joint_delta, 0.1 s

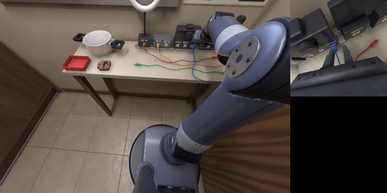R joints 12 16 84 1 39 -2, 594 -106 876, 65 -12 -75, -18 -98 0, 27. Torso joints 218. Base. Camera 8 159 1228, 51 4 -86, 8 -100 0

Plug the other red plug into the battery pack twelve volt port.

R483504493385510666500
